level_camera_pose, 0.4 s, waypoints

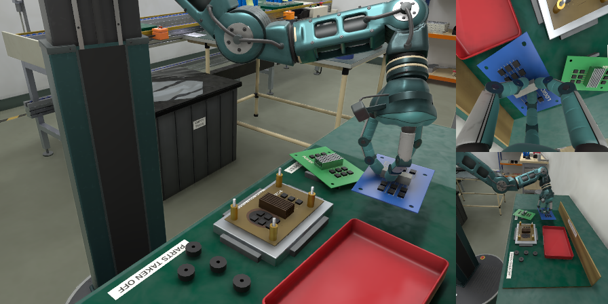R 277 323 569, -1 100 1, 7 0 100, 13, tips 0 -15 152, 12 7 152, -14 8 152. Base. Camera 428, 0 46 89, 100 0 0
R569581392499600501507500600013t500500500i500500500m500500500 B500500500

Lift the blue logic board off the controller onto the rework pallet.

R576594393500600500502500600001t500514493i484490490m517488489
